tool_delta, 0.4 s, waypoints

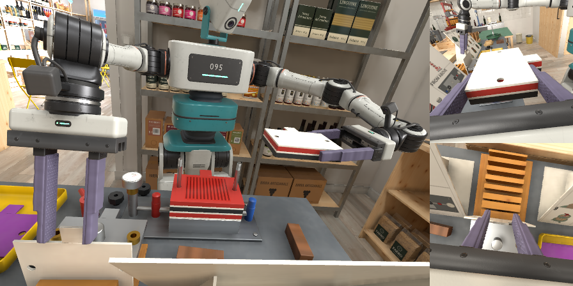R -174 258 228, 3 94 -33, -100 0 -7, 46. L 278 193 507, -98 17 -7, -7 0 100, 110. Base. Camera 1265, 5 39 92, 99 -12 0

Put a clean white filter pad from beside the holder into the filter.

R500501500500500500460 L501500500500501500490 B500500500
